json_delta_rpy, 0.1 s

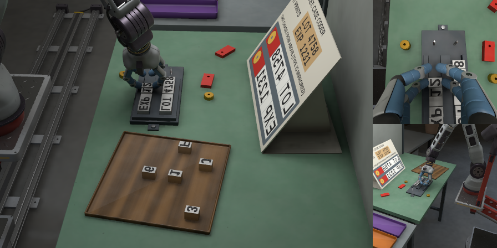R 681 155 48, 5 43 -90, 100 0 6, 6, tips 18 -12 143, 18 9 142, -18 21 146, -18 -20 146. Camera 857 -1201 927, -4 80 -60, 100 5 -1

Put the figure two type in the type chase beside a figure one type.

{"arm": {"position": {"x": 0.6, "y": -0.5, "z": -0.9}, "rotation": {"roll": -0.2, "pitch": 0.6, "yaw": 0.0}}}
